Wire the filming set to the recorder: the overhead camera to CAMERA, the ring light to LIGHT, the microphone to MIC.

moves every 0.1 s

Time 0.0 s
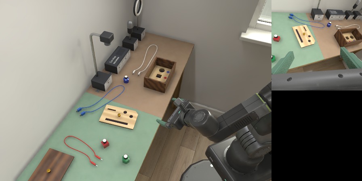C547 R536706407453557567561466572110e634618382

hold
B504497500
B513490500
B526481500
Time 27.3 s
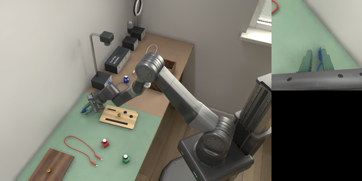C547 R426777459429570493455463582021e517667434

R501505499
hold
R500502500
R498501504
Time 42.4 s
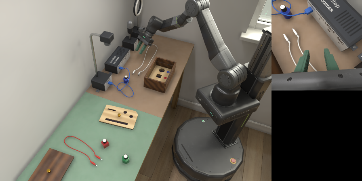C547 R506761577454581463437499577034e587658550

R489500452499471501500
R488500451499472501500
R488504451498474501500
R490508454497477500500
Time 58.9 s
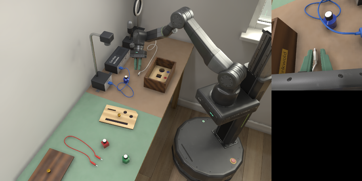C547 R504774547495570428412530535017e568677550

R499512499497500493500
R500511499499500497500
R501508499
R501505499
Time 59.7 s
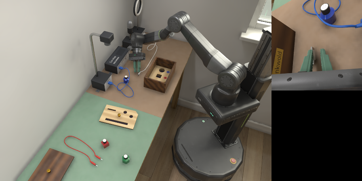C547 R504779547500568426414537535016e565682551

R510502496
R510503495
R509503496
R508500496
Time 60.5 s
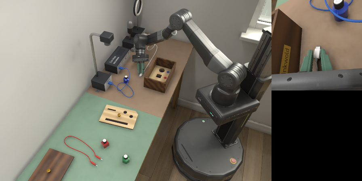C547 R511780544503568426413538531017e567679551

R504500498500496500500
hold
hold
hold
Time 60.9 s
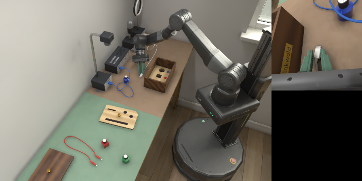C547 R512780544505568426412538528017e567679551

hold
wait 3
R502499499501505502507
R503498498502511505500
R503498497504513508500
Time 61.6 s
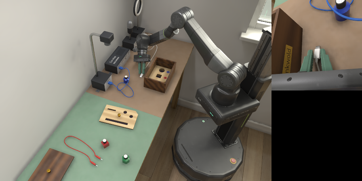C547 R512780543495569428413533538017e569676550

R502499497505512511500
R501499498507511513500
R501500499508509514500
R502501498509507514500
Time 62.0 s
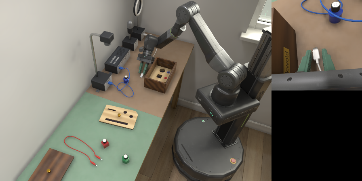C547 R512779543472572437415512552024e575666548

R503502497509505513495
R502502497506504509500
R499501499502503504490
hold
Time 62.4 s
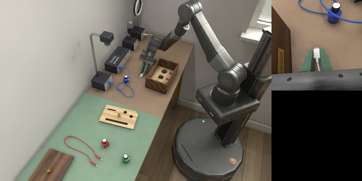C547 R513780543463573443417501555015e577662546

R500501499
R500505499
R500509499
R501509499
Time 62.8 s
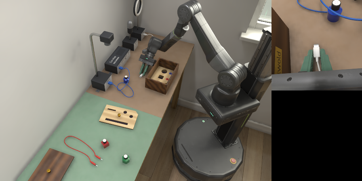C547 R513782543463573443417501555015e576663547

hold
hold
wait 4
R500504499501500501492
R500504499501500501492
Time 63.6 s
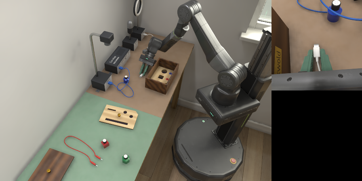C547 R513782543463573443417500555015e576664547

R500504499500501500492
hold
hold
hold
R499501500
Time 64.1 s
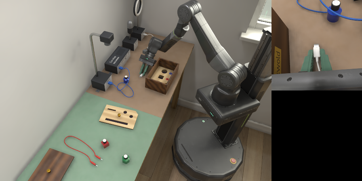C547 R512782543462573443417500556015e576664547

R493493502
R487485505501504502500
R485480506500513505500
R486481508499522507500
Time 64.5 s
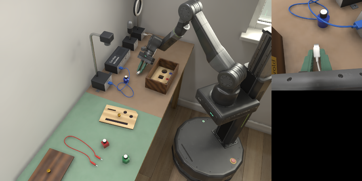C547 R507776546452571449425497566015e577661545

R488484511499526506500
R490487515500528505500
R491491517501529503500
R493494519502529501500
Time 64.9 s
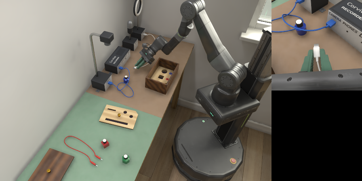C547 R503771552431567473458494591015e578654538

R494496520502528499500
R495497520502528498500
R495497520502528498500
R496498520500527497500
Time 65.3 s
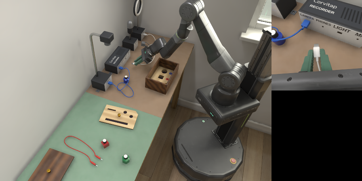C547 R501770561428570503497493600015e574650529

R496497521499527497500
R495497521497527498500
R492499519495525499500
R489503517495520499500
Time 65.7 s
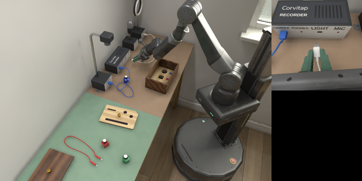C547 R498770570435572524534498594015e570650521

R486506512497511500500
R487506507499504500500
R493503504
hold
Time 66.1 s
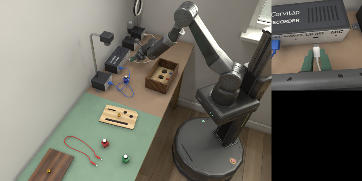C547 R493772573438573527540500592015e566653521

hold
hold
R495499502
R489499505
R488499505
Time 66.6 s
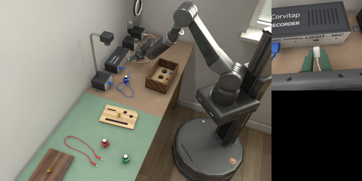C547 R491772574438573527540500592015e566654521

R491499503
R493498502
R493499503
R492499504
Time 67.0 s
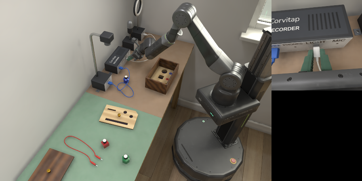C547 R488772575438574527540500592015e565656522

R491499504
R491499504
R495499502
R498498501
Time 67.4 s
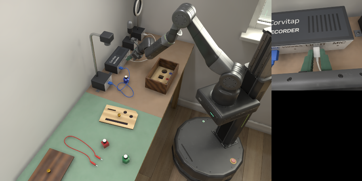C547 R487772576438574527540500592015e564657523

R500498500
R502498499
R503498498
hold
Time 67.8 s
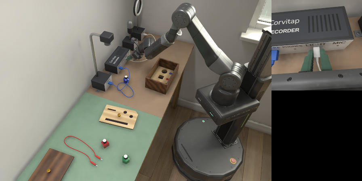C547 R487772576438573527540500592015e564656522

hold
R503498499500500500519
hold
hold
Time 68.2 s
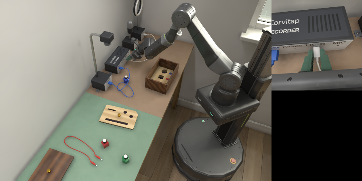C547 R487772576438573527540500592015e564656522

hold
R501499499
hold
R502499499
R506493497
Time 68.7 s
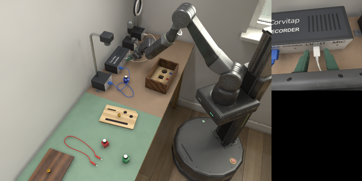C547 R488772575438573527540500592034e565656522

R511487495
R515479493
R516475493
R512476494
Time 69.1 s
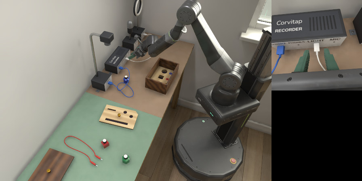C547 R493764573437573527540500592034e571649520

R506482496
R502490498
hold
hold
